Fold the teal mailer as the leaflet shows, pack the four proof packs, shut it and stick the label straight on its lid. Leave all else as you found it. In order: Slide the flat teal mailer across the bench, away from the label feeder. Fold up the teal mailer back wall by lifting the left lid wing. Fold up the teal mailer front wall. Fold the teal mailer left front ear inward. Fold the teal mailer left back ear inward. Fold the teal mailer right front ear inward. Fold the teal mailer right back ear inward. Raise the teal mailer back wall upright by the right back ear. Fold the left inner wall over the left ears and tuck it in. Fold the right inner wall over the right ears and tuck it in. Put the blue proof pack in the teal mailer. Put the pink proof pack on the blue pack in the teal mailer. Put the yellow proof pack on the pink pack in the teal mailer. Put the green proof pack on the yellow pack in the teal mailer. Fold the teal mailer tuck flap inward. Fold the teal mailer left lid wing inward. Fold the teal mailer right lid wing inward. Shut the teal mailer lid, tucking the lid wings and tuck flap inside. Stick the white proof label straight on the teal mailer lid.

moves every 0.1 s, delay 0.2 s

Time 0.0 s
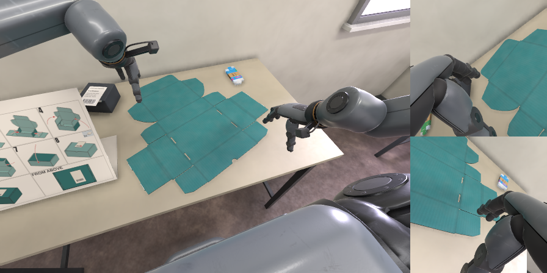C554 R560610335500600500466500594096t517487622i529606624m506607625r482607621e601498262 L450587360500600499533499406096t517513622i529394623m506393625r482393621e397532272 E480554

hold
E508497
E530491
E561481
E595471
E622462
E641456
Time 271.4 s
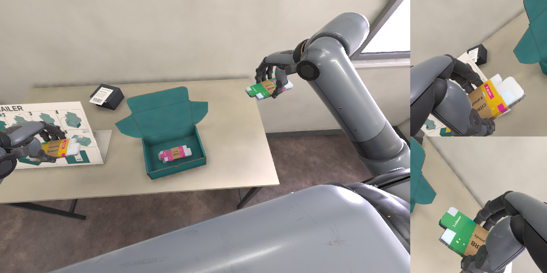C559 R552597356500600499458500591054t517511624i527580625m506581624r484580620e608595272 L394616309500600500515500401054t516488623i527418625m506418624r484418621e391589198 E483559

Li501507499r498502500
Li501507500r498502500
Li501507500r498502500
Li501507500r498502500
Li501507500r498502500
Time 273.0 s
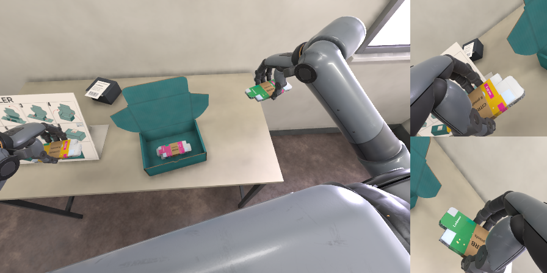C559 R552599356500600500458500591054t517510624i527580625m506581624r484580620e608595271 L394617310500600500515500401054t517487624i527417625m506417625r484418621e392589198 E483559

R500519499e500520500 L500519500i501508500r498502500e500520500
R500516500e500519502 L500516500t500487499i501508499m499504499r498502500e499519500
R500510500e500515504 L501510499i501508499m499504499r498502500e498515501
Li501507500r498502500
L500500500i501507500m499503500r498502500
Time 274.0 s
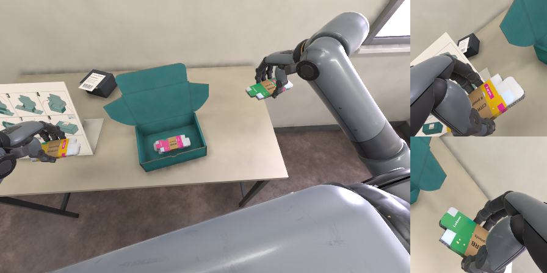C559 R552597356500600500458500591054t517510624i527580625m506581624r484580620e608595272 L394615310500600500515500401054t517488624i527417625m506417625r484418621e391589198 E483559

Li501507500r498502500 E556489
Li501507500m499503500r498502500 E569486
Li501507500m499503500r498502500 E559488
Li501507500m499504500r498502500
Li501508500r498502500
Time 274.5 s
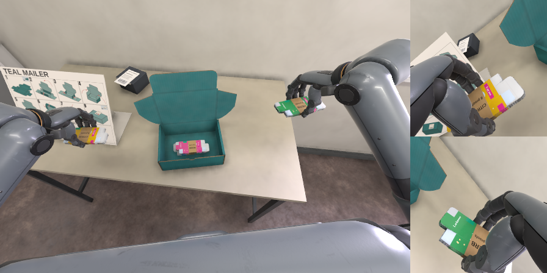C556 R577598341500600500479500598054t517510624i527580625m506581624r484580620e614596248 L413616331500600500493500400054t517488624i527417625m506417625r484418621e386590223 E496556

Li501508499m499504499r498502500
Li501508499m499504499r498502500
Li501507499m499504499r498502500
Li501507500r498502500
Ri500491499r499498500 Li501507500r498502500
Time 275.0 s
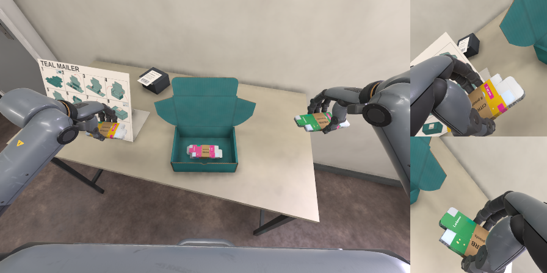C555 R587598334500600500488500599054t517510624i527580625m506581624r484580620e615596238 L422617338500600500484500401054t517488624i527418625m506418624r484418621e386591233 E501555

L506501500i501507500r498502500
L515504501500499500500i501507500r498502500
L528507503i501507500r498502500
L540510504500498500500i501507500r498502500
L548512505500497500500i501507500m499503500r498502500
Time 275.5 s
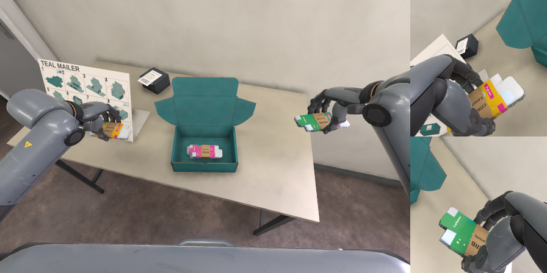C555 R587598334500600500488500599054t517510624i527580625m506581624r484581620e615596238 L426618338500600500485500401054t517488624i527417625m506418624r484418621e386591234 E501555

L550513505500497500500i501507500m499503500r498502500
L550513505500498500500i501507499m499504499r498502500
L549513505500498500500i501508499m499504499r498502500
L549513505500498500500i501507499m499504499r498502500
Ri500491499r499498500 L549513505501497499500t502487499i501507500m499504500r498502499
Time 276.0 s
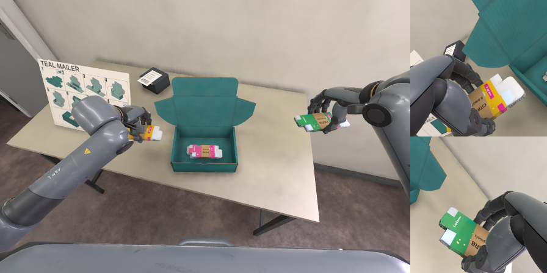C555 R587598334500600500488500599054t517510624i527580625m506581624r484581620e615596237 L452624341500600500489500401054t517488624i527417625m506418625r484418621e393599247 E501555

Ri500491499r499498500 L550513505501497499500i501507500m499504500r498502499
Ri500491499r499498500 L550513505500498500500i501507500m499504500r498502500
Ri500491499r499498500 L549513505500498500500i501508499m499504499r498502500
Ri500491499r499498500 L549513505500498500500t500487498i501508499m499504499r498502500
Ri501491499r499498500 L548515504500498499500i501508499m499504499r498502500
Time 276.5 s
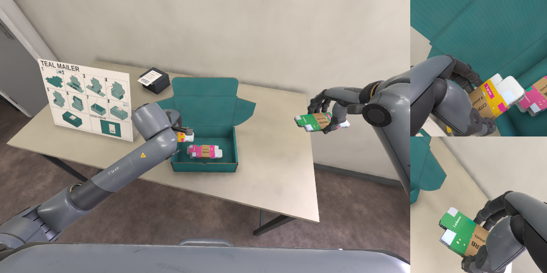C555 R587598334500600500488500599054t516510624i527580625m506581624r484581621e615596238 L479631344500600500494500400054t518488624i527417625m506418625r484418621e409609262 E501555

Rt502514499i501491499r499498500 L547518504500498499500t500487499i501507500r498502500
Ri501491499r499498500 L536521503500498500500i501507500r498502500e526504512
Ri501491499r499498500 L520522502i501507500r498502500
Rt501514499i501491499r499498500 L506518501i501507500r498502500
Ri501491499r499498500 L500509499i501507500r498502500
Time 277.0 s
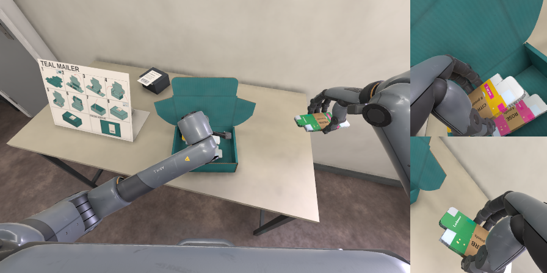C555 R587598334500600500488500599054t517510624i527580625m506581624r484581621e615596237 L501641346499600500498500400054t517488624i527417625m506418624r484419621e427613272 E501555

Ri501491499r499498500 L499502499i501507500r498502500
Ri501491499r499498500 Li501507500r498502500
Ri501491499r499498500 Li501507500r498502500
Ri501491499r499498500 L500504500i501507499m499503499r498502500
Ri501491499r499498500 L500510500i501507499m499503499r498502500
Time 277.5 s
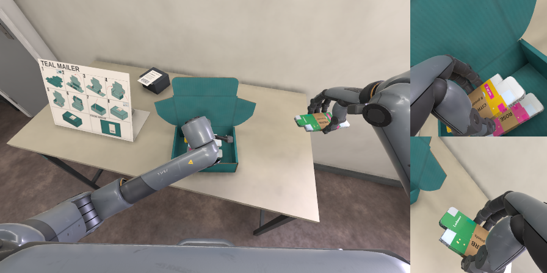C555 R587598334500600500488500599054t517510624i527580625m506581624r484581621e615596238 L502645346500600500498500400054t517488624i527417625m506418624r484418621e428614271 E501555

Ri501491499r499498500 L500519499i501507499r498502500
Ri501491499r499498500 L500528500i501507500m499504500r498502500
Ri501491500r499498500 L500530500i501507500m499504500r498502500
Ri501491500r499498500 L500524500i501507500m499504500r498502500
Ri501491499r499498500 L500515499i501508500r498502500
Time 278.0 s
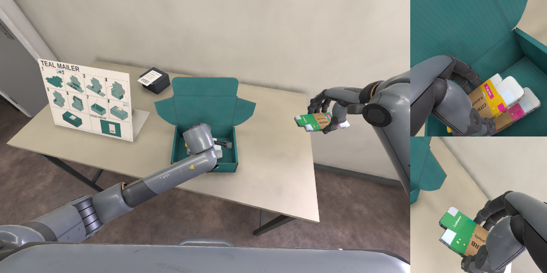C555 R587598334500600500488500599054t517510624i527580625m506581624r484581621e615596238 L502654346500600500498500400054t517488624i527417625m506418624r484418621e428615270 E501555

Ri501491499r499498500 Li501508499m499504499r498502500
Ri501491499r499498500 L499501500i501507499m499504499r498502500
Ri501491499r499498500 Li501507499m499504499r498502500
Ri501491499r499498500 Li501507500m499503500r498502500
Ri501491499r499498500 Li501507500m499503500r498502500
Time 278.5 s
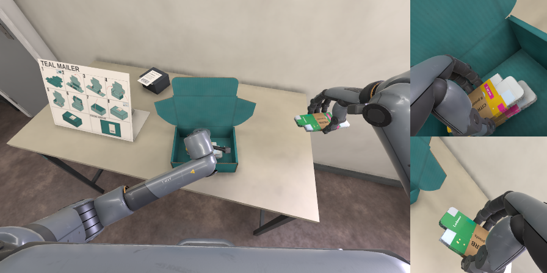C555 R587598334500600500488500599054t517510624i527580625m506581624r484581621e615596238 L502660346500600500498500400054t517488624i527418624m506418624r484418621e428615268 E501555

Ri501491499r499498500 Li501507500m499503500r498502500
Ri501491499r499498500 L500502500i501507500r498502500
Ri501491499r499498500 L500504500i501508500m499504499r498502500
Ri501491499r499498500 L500505500i501508500m499504499r498502500
Ri501491499r499498500 L500505500i501508499m499504499r498502500e499499502
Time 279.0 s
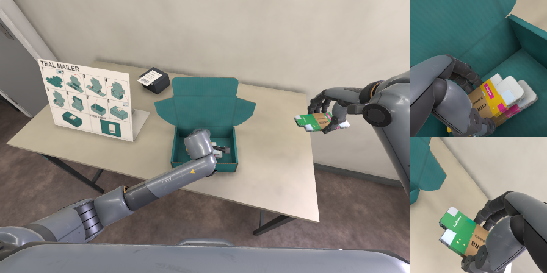C555 R587598334500600500488500599054t517510624i527580625m506581624r484581621e615596238 L502660346500600500498500400054t517488624i527417625m506417625r484418621e428615268 E501555

Ri501491499r499498500 L500505499i501507499m499504499r498502500
Ri501491499r499498500 L500504500i501507499m499504499r498502500
Ri501491499r499498500 L500505500i501507500m499504500r498502500
Ri501491499r499498500 L500500500i501507500m499503500r498502500
Ri501491499r499498500 Li501507500m499503500r498502500
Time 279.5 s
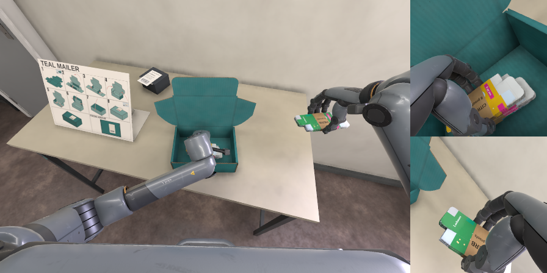C555 R587598334500600500488500599054t517510624i527580625m506581624r484581621e615596238 L502663346500600500498500400054t517488624i527418624m506418624r484418621e428615268 E501555

Ri501491499r499498500 Li501508499m499504499r498502500
Ri501491500r499498500 Li501508499m499504499r498502500
Ri501491500r499498500 Li501507500r498502500
Ri501491499r499498500 Li501507500m499503500r498502500
Ri501491499r499498500 Li501507500m499503500r499502500
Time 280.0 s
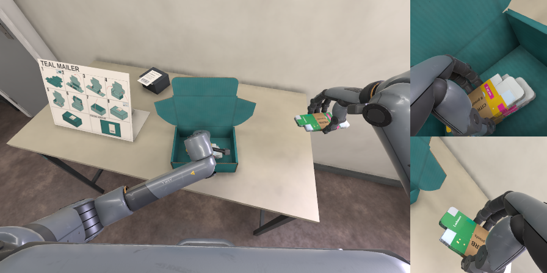C555 R587598334500600500488500599054t517511624i527580625m506581624r484581621e615596237 L502663346500600500498500400053t517488624i527418624m506418624r484418621e428615268 E501555

Ri501491499r499498500 Lt500494500i501503500m500502500r499501500
Ri501491499r499498500 Lt500501500i500500499m500500499r500499500
Ri501491499r499498500 Lt500501500i500499500m500499500
Ri501491499r499498499 Lt500501500i500498500m500498500r500498500
Ri501491499r499498499 Lt500502500i500498500m500498500r500497500
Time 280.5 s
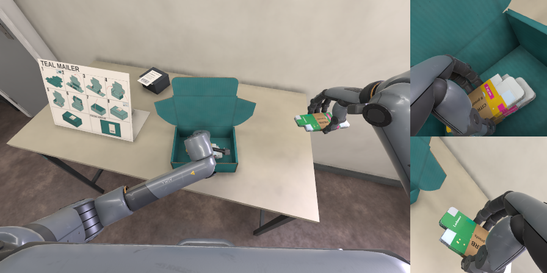C555 R587598334500600500488500599054t517510624i527580625m506581624r484581621e615596238 L502663346500600500498500400056t517489624i527417624m506417624r484418621e428615268 E501555

Ri501491499r499498500 Lt500503500i500497500m500497500r500496500
Ri501491499r499498500 Lt500508500i501494500m500493500r499493500
Ri501491499r499498500 Lm500494500
Ri501491499r499498500 Lt500505500
Rt500514499i501491499r499498500 Lm500499500
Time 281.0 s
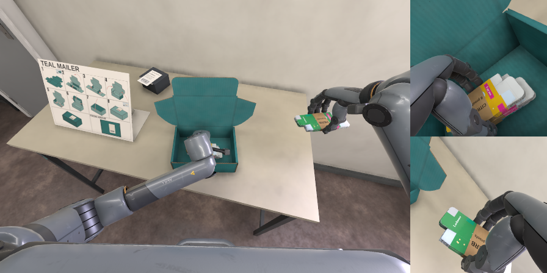C555 R587598334500600500488500599054t517510624i527580625m506581624r484581621e615596237 L502663346500600500498500400067t517495624i527411625m506411624r484411621e428615268 E501555

Ri501491499r499498500
Ri501491499r499498500
Rt501514499i501492499r499498500
Ri501492499r499498500
Ri501491499r499498500 Lt500501500i500501500m500501500r500501500
Rt502514499i501491499r499498500 L500493500t500496500i499507500m500506500r501506500
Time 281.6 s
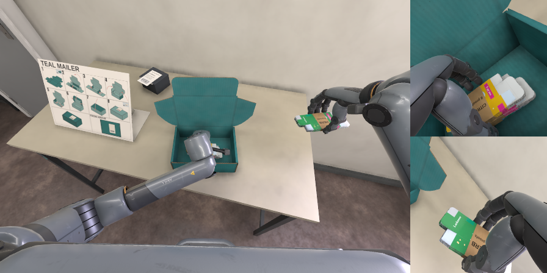C555 R587598334500600500488500599054t516510624i527580625m506581624r484581621e615596237 L502663346500600500498500400072t516498624i528409625m506409624r483409621e428615268 E501555

Ri501491500r499498500 L500482500t500490500i499512500m500512500r501512500
Ri501491500r499498500 L499467500t500490500i499512500m500512500r501512500
Ri501491499r499498500 L498455499501500500500t500490500i499512500m500512500r501512500
Ri501491499r499498500 L490452499503503499500t500491500i499512500m500512500r501512500e486494503
Ri501491499r499498500 L477457498507506497500t500491500i499512500m500512500r501512500e469491494
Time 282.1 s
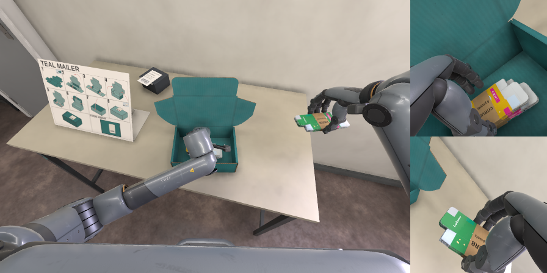C555 R587598334500600500488500599054t517511624i527580625m506581624r484581621e615596237 L502655346500600500498500400055t516491624i527420625m506419624r484420621e428615269 E501555

R493502500i501491499r499498500 L464467498510509496500t500491500i500505500m500505500r500505500
R483506501500501500500i501491499r499498500 L457478497512511495500t500489500i500504500m500505500r500504500
R471511504i501491499r499498500 L455486496513512495500t500498500m500501500
R461517506500502499500i501491499r499498500 L455488496514512495500t501495498i499506499m500504499
R456521506500502499500i501491499r499498500 L456489497514512495500t500496500i500501500m500501500
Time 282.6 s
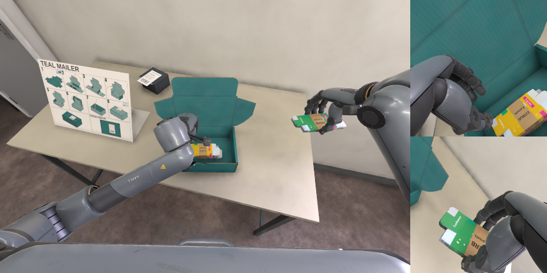C555 R584600334499600499488500599054t517510624i527580625m506581624r484581621e615597238 L489635346507599514487515402028t516477624i525433625m506432625r486433621e411610262 E501555

R454521506500502500500i501491499r499498500 L456489498513512495500t500494499i500502500m500501500
R453520506501502501500i501491499r499498500 L455489497513512495500t500499500i500498500
R454520506501502500500i501491499r499498499 L455489497514512494500t500499500i500499500
R454521506500502500500i501491499r499498499 L455489497514512494500t500501500
R454521506500502500500i501491499r499498500 L455489497513512495500
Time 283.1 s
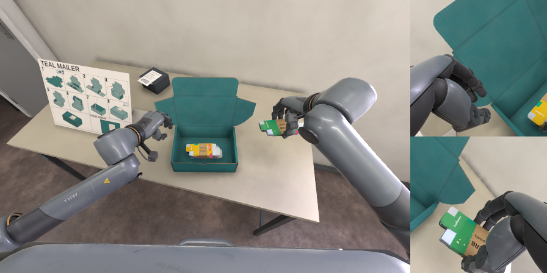C555 R561610338500600500492500600054t517510624i527580625m506581624r484581621e611600247 L465628345521591535468540414019t517471623i525436624m506435624r486434621e388594240 E501555

R454521506i501491499r498498500 L456491500513512495500
R454521506500502500500i501491499r498498500 L457492503513513495500
R454521506500502500500i501491499r498498500 L463496512511514495500
R454520506501502500500i501491499r498498500 L474502526508515497500
R455520507i501491499r498498500 L488507539504515499500e498498554
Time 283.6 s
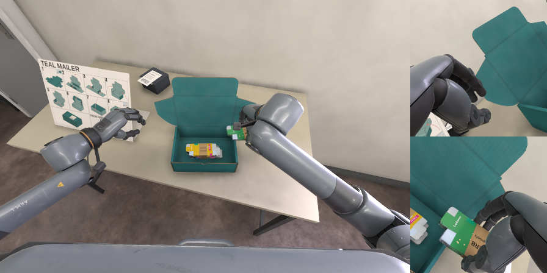C555 R536622341500600500496500600054t517510624i527580625m506581624r484581621e599607261 L443622345539577550456563437020t517472623i525435624m506435624r486435621e380579227 E501555

R456521507500502500500i501491499r498498500 L500511547500514501500
R457523506i501491499r498498500 L508514550498513502500
R458525506500502501500i501491499r498498500 L511514551498513503500
R467525504i501491499r498498500 L511511545498512503500
R483525502i501491499r498498500e490502502 L508508535498509503500
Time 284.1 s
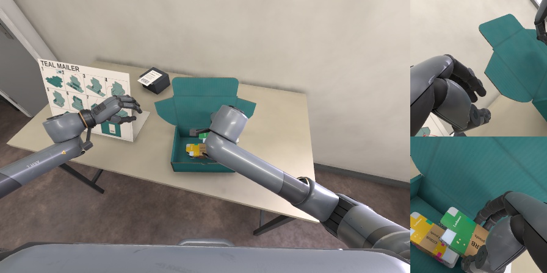C555 R512634345501600500500500600054t517510624i527580625m506581624r484581621e582612270 L438626364554574541442568455020t517472623i525435624m506435624r486435621e381578255 E501555

R495519500i501491499r498498500 L505505522499506502500
Ri501491499r498498500 L503501509
Ri501491499r498498500
R500499499i501491499r498498500
Ri501491499r498498500 L499500500
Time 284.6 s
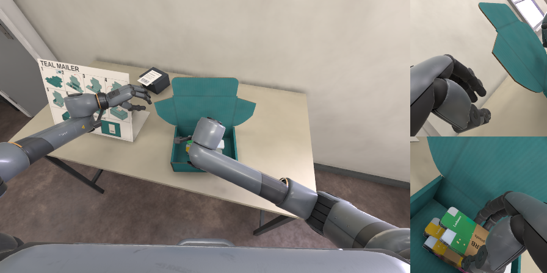C555 R502644346500600500501500600054t517510624i527580625m506581624r484581621e575613272 L442631379557576531433565463020t517472623i525435624m506435624r486435621e392581277 E501555

Ri501491499m500498500r498498500
Rt501514499i501491499r498498500
R501500500i501491499r498498500 L501500501
Ri501491499r498498500
Ri501491499r498498500
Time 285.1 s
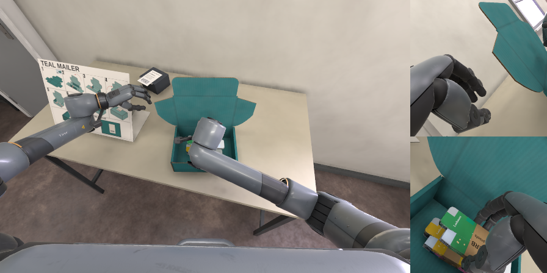C555 R502644346500600500501500600054t517510624i527580625m506581624r484581621e576613272 L442631380557576531433565462020t517472623i525435624m506435624r486435621e392580277 E501555

Ri501491499r498498500
Ri501491499r498498500 L500500500
R500501500i501491499r498498500
R500505500i501491499r498498500
R500512499i501491499r498498500
R500519499i501491499r498498500
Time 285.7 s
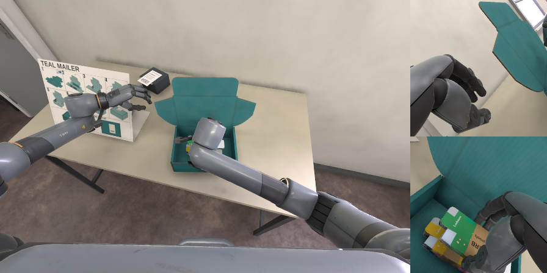C555 R502645346500600500501500600054t517510624i527580625m506581624r484581621e576613272 L442631380556576531434565462020t517472623i525435624m506435624r486435621e392581277 E501555

R500524500i501491499r498498500
R500522500501501500500i501491499r499498500
R500515500i501491499r499498500
R500507500500500500500i501491499r499498500
Ri501491499r499498500
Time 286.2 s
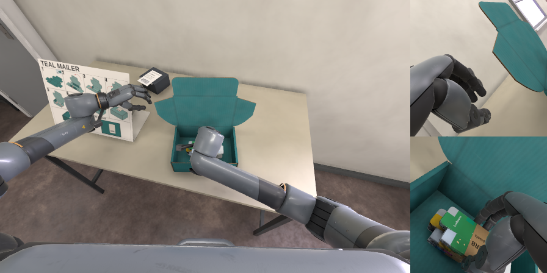C555 R502655346500600500502500600054t517510624i527580625m506581624r484581621e576614269 L442631380556576531434565462020t517472623i525435624m506435624r486435621e392581277 E501555

R500500500i501491499r499498499
Ri501491499r499498499
Ri501491499r499498500
R500502499i501491499r498498500
R500504499i501491499r498498500
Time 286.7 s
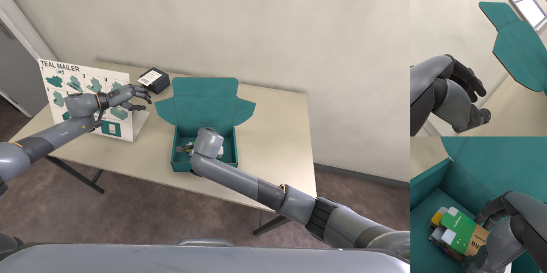C555 R503656346500600500502500600054t517510624i527580625m506581624r484581620e575615269 L442631380557576531434565462020t517472623i525435624m506435624r486435621e392581277 E501555

R500505500i501491499r498498500
R500505500i501491499r498498500
R500505500i501491499r498498500
R500505500i501491499r498498500
R500505500i501491499r498498500
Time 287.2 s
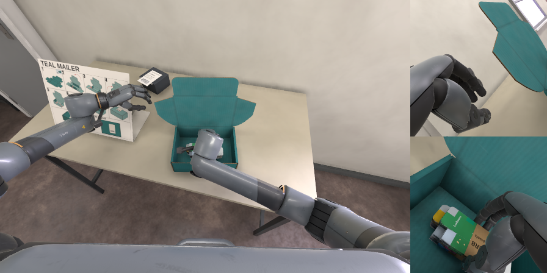C555 R502659346500600500502500600054t517510624i527580625m506581624r484581621e575615269 L442631380557576531434565462020t517472623i525435624m506435624r486435621e392581277 E501555

R500505500i501491499r498498500
R500500500i501492499r498498500
Ri501492500r498498500
R500500500i501491500r498498500
Ri501491499r498498500
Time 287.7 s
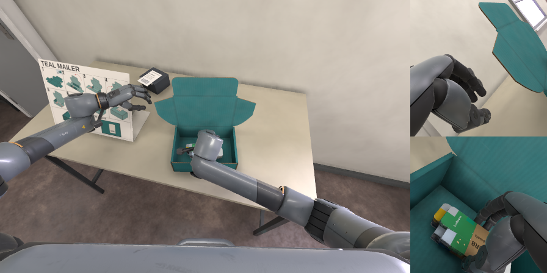C555 R502660346500600500502500600054t517510624i527580624m506581624r484581621e575615269 L442631380556576531433565463020t517472623i525435624m506435624r486435621e392581278 E501555

Ri501491499r498498500
R501500500i501491499r498498500
Rt501509500i501494500m500498500r499499500
Rt500502500i500499500m500499500
Rt500499500i500501500m500501500r500501500
Rt500499500i500502500m500502500r500502500
Rt500499500i500502500m500503500r500503500
Rt500498500i500503500m500503500r500503500
Rt500494500i501507500m500507500r499507500
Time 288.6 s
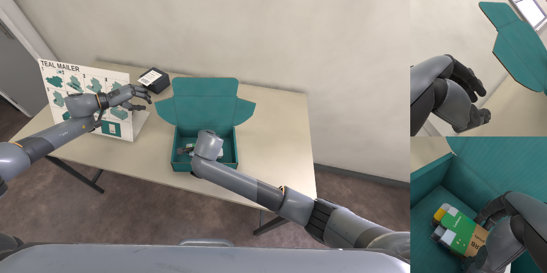C555 R503659346500600500502500600058t517508624i527582625m506583624r484582621e575615268 L442631380557576531434565462020t517472623i525435624m506435624r486435621e392581277 E501555

Rt500494500i501508500m500507500r499507500
Rt500496500
Rr500503500
hold
hold
R500490500t500503500i500497500m500496500r500496500
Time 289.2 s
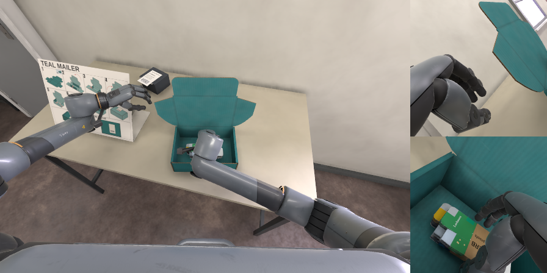C555 R503660346500600500502500600072t516502624i528591625m506591624r483591621e575615268 L442631380557576531434565462020t517472623i525435624m506435624r486435621e392581277 E501555

R501478500t500509500i499491500m500490500r501490500
R501465500t500511500i499489500m500488500r501488500
R502456499500499500500t500510500i499489500m500488500r501488500
R504451499500498500500t500510500i499490500m500495500r500495500e504493511
R508451499501496500500t500508500i500495500m500495500r500495500e507492512
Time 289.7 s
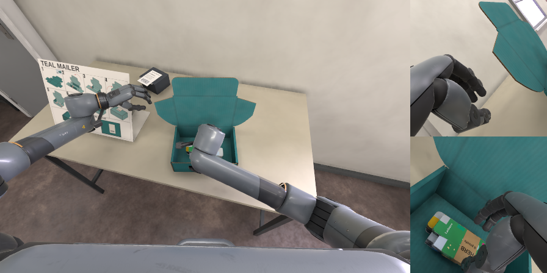C555 R503648346500600500502500600054t516511624i527581625m506580624r484581621e575614269 L442631380557576531434565462020t517472623i525435624m506435624r486435621e392581277 E501555

R512453498501494500500t500502500i500496500m500497500r500496500e510492509
R515454498501493500500t500503500m500497500e512491508
R516454497502492500500t501503499i500496499m500499500
R516454497502492500500t500502500i500499500
R516454497502492500500t500501500
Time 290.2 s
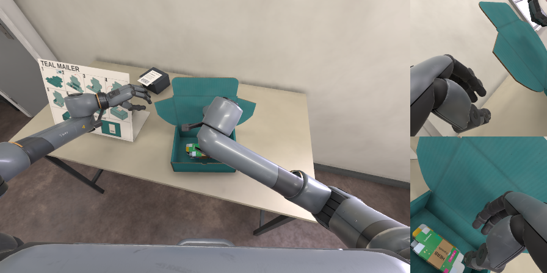C555 R508623345499600502492498600038t516519624i526573625m506573624r485573621e580611274 L442631380557576531434565462020t517472623i525435624m506435624r486435621e392581277 E501555

R516454498502492500500
R517454498502492500500
R516454498502492500500
R512455504502494500500
R505458512502498500500
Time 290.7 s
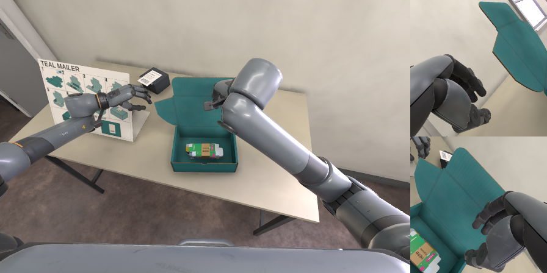C555 R517598344498600507477493597036t517521624i526573625m506573624r485573621e585606278 L442631380557576531434565462020t517472623i525435624m506435624r486435621e392581277 E501555

R492470524502506500500
R481482535503512500500e480479531
R474491540503515500500e476478529
R474495539503515500500
R478497532503513500500
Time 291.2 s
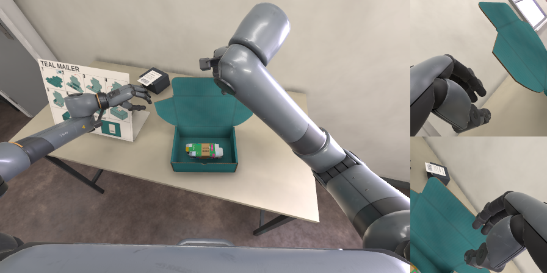C555 R514581356499599511484489598036t517521624i526573625m506573624r485573621e579596292 L442631380556576531433565462020t517472623i525435624m506435624r486435621e392581277 E501555

R485498522503510501500
R492500512
hold
R501500500500500500500
hold
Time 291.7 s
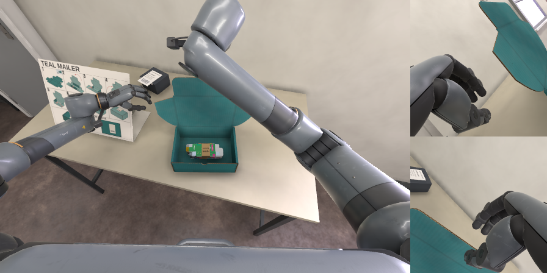C555 R506580368500599514501486599036t517521624i526573625m506573624r485573621e569589300 L442631380557576531434565462020t517472623i525435624m506435624r486435621e392581277 E501555

hold
R500510502
R500520503
R500527502
R500530500
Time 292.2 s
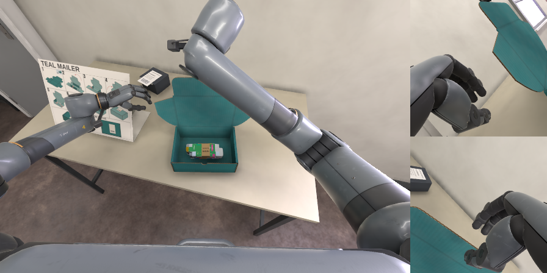C555 R506583369500599514501486599036t517521624i526573625m506573624r485573621e569590300 L442631380557576531434565462020t517472623i525435624m506435624r486435621e392581277 E501555

R500531499
R500529499
R500518499
hold
hold
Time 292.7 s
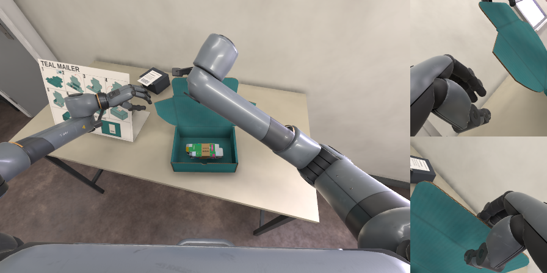C555 R506598369500599513501487599036t517521624i526573625m506573624r485573621e571596294 L442631380557576531434565462020t517472623i525435624m506435624r486435621e392581277 E501555

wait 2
Rt500503500i500497500m500498500r500497500
Rt500505500i499494500m500495500r500495500
Rt500505500r500495500
R500500500t500505500i499494500m500495500r500495500
Rt500505500i499494500m500495500r500495500
Rt500504500i499494500m500495500r500495500
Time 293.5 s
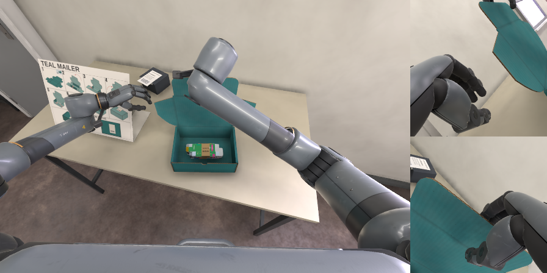C555 R506599369500599514501486599027t517525624i525568625m506569624r485569621e572597294 L442631380557576531434565462020t517472623i525435624m506435624r486435621e392581277 E501555

Rt500505500i499494500m500495500r500495500
Rt500505500i499494500m500495500r500495500
Rt500505500i499493500m500495500r500495500
Rt500505500i499493499m500495500r500495500
Rt500505500i499494499m500495500r500494500
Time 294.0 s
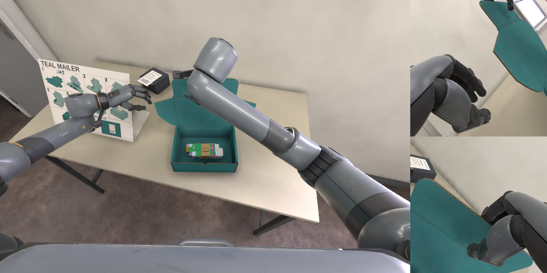C555 R506599369500599514501486599013t517532624i525559625m506562625r486561621e572597294 L442631380557576531434565462020t517472623i525435624m506435624r486435621e392581277 E501555

Rt500505500m500495500r500494500
Rt500501500i500499500m500495500r500495500
Rt500502500m500497500r500496500
Rt501510497i499494498m500499499r500498499
Rt502519493i499489496m500497498r500497498
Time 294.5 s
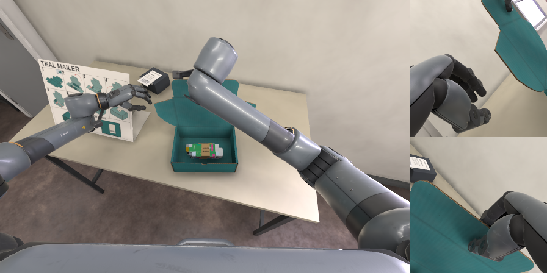C555 R506599369500599514501486599001t517536624i524554625m506554625r487553622e572597294 L442631380557576531434565462020t517472623i525435624m506435624r486435621e392581277 E501555

Rt503525489i499486494m500496497r500496498
Rm500495497
Rt503523490i499485493m500494497
R500499500501501500500
R501500499506501500500m500495498
R500500497511500500500
R500500496513500500500
